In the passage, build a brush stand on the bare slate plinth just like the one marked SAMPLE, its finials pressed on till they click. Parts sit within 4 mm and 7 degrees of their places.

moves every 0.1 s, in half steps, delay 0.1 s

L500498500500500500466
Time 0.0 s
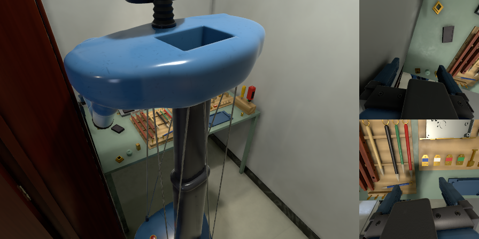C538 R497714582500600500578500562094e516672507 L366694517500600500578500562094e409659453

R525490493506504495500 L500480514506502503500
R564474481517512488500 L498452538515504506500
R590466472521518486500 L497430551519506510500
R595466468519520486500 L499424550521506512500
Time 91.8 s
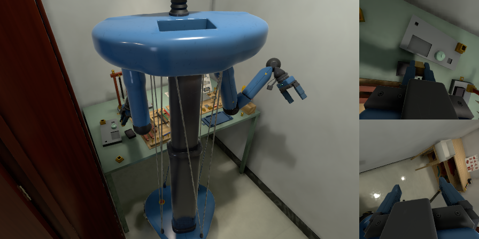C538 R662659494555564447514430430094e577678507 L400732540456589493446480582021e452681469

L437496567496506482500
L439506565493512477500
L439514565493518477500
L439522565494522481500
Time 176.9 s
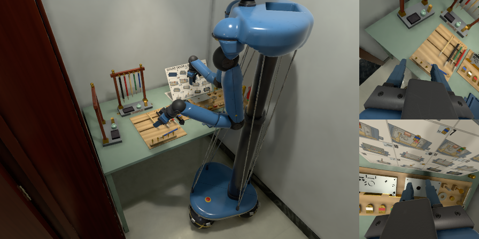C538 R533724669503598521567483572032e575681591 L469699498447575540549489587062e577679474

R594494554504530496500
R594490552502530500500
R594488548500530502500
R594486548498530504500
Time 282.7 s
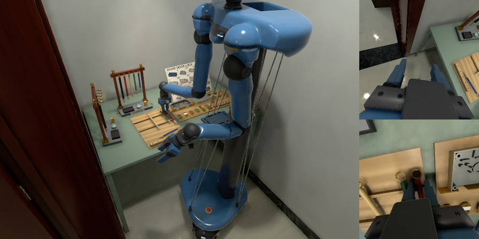C538 R471757607500600500586500551013e533682559 L476699431434575508500489599062e582679463

hold
R500498500
R500492500
R500482500
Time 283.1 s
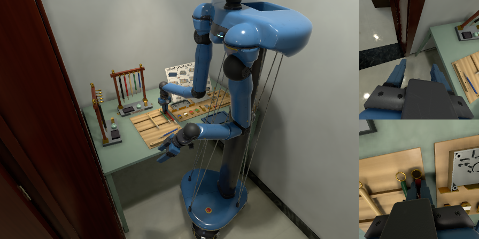C538 R471756607500600500586500551012e533682559 L476699431434575508500489599062e582679463

R500468500
R496456498500498502500
R471450495501492512500
R445448490501486524500
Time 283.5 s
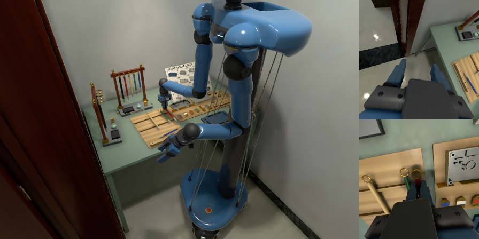C538 R470749607498600501585502552012e534682558 L476699431434575508500489599062e582679463

R434450483501482530500
R436456481503480532500
R437458479503480530500
R441458474501478530500
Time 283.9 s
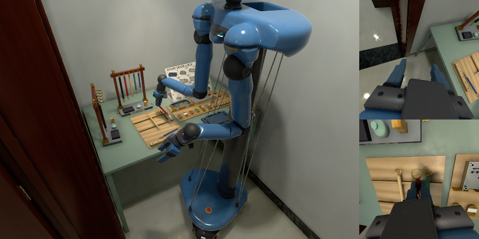C538 R454737602473596500573520565012e535682557 L476699431434575508500489599062e582679463

R443458472503478530500
R445458472503478530500
R446456470503478530500
R450458467503478530500
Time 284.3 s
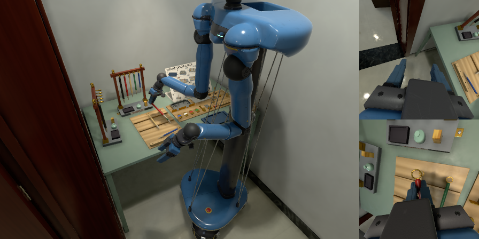C538 R441728596453588496555533577012e537682556 L476699431434575508500489599062e582679463

R452460465503476528500
R454460463503476528500
R456460463505478528500
R457462460505478530500
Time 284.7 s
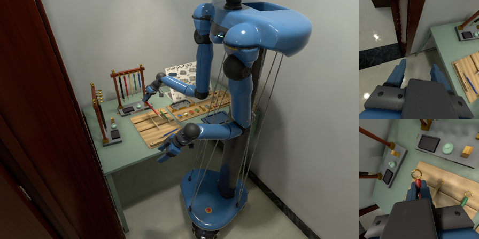C538 R431719588436577489533539586012e538682555 L476699431434575508500489599062e582679463

R457464460505478530500
R459466460507478527500
R459468458507478527500
R461468458507478529500
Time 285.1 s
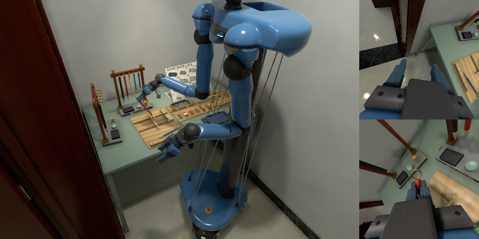C538 R421711579424562481509539592012e538682556 L476699431434575508500489599062e582679463

R461470458507480529500
R461474456507480529500
R459476456509482531500
R459476454509482531500
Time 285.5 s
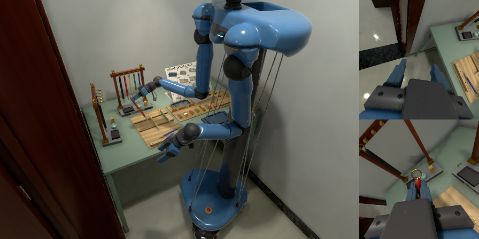C538 R412706569415545472487532594012e537682556 L476699431434575508500489599062e582679463

R457476452509484531500
R457476452510486533500
R454474451510490533500
R452470447510492533500
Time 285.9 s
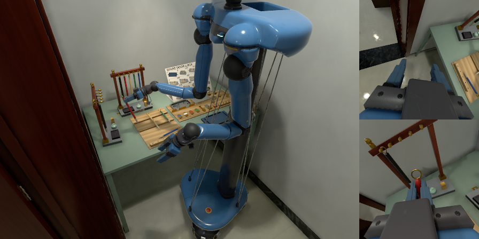C538 R404701560410528466472521593012e534682557 L476699431434575508500489599062e582679463

R449464441510494535500
R447462439510496535500
R439462438509498529500
R433466441509500523500
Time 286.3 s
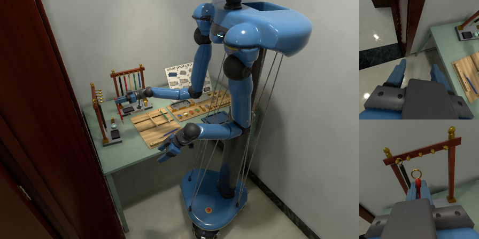C538 R390692545407505464464504593012e524681558 L476698431434575508500489599062e582679463

R441480456505500513500
R459494476
R479498492
R496498498
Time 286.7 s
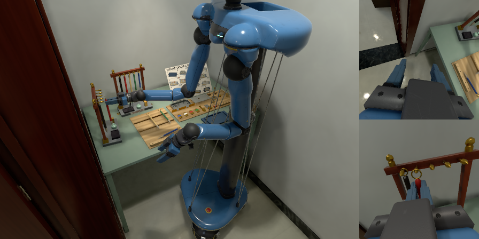C538 R380690539407500464464500593012e515679557 L476699431434575508500489599062e582679463

hold
R502498500
R500500500500500502500
R498500498499498508500
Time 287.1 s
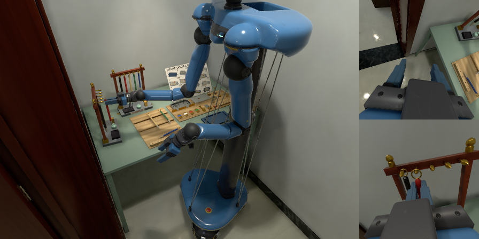C538 R380690539407500464464500593012e515679557 L477698431434575508500489599062e582679463

R496500498495500513500
R490500497
R481498494
R475498491500500502500
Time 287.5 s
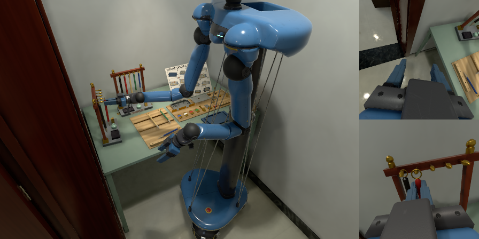C538 R378689538407494464464500593012e511678557 L476699431434575508500489599062e582679463

R472500487
R470500487
R471500489
R481504494
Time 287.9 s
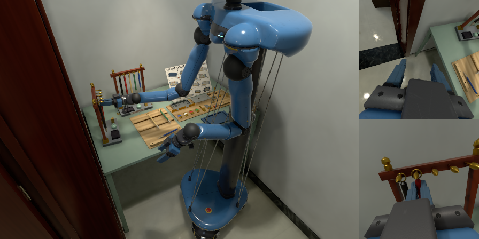C538 R371690535407493464464499593012e504676556 L476699431434575508500489599062e582679463

R494506497
R500504498
R500502500
R500502500
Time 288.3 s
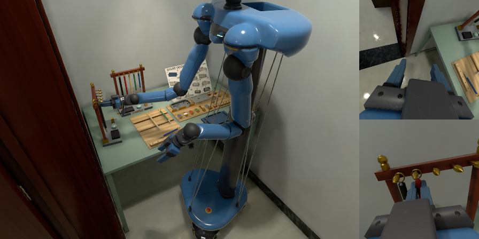C538 R370691535407493464464499593012e503676556 L476699431434575508500489599062e582679463

hold
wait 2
R500500500500500500512
hold
hold
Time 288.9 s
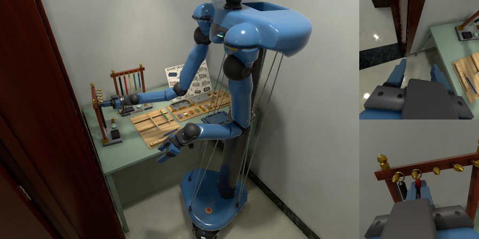C538 R370691535407493464464499593012e503676556 L476699431434575508500489599062e582679463

hold
hold
hold
R506498503
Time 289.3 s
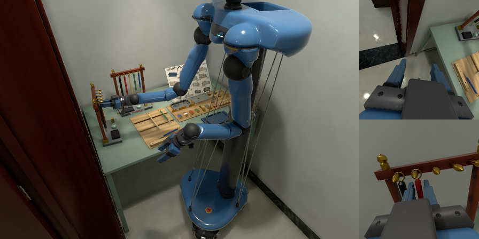C538 R370691535407493464464499593024e503676556 L476699431434575508500489599062e582679463

R519500506
R531502511
R540502516
R552510531498502496500
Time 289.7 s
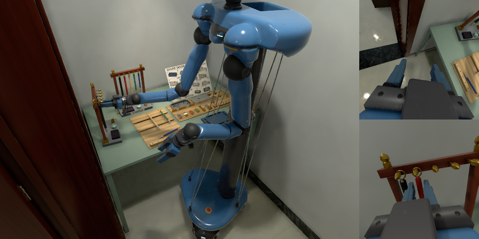C538 R374691536407493464464499593024e507677557 L476699431434575508500489599062e582679463

R566526549493506487500
R569542561488510481500
R560550566485514477500
R549550565483516474500
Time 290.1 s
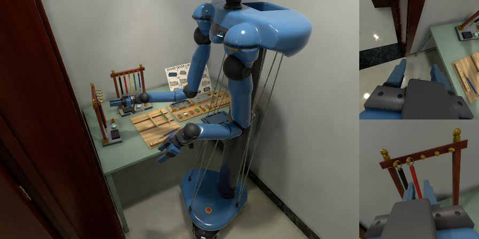C538 R389698548405502470470509595024e524681558 L476699431434575508500489599062e582679463

R543548562483516472500
R536544554483514470500
R531538545483514470500
R526532537487512469500
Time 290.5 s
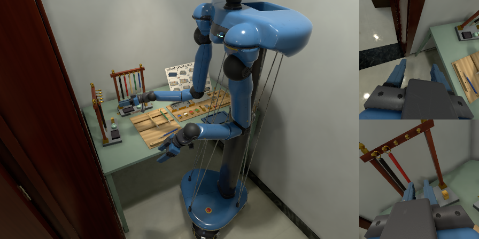C538 R398709560404520479485526595024e532682557 L476699431434575508500489599062e582679463

R522526532490510467500
R519522528492512465500
R517520526494514464500
R517520526496514464500
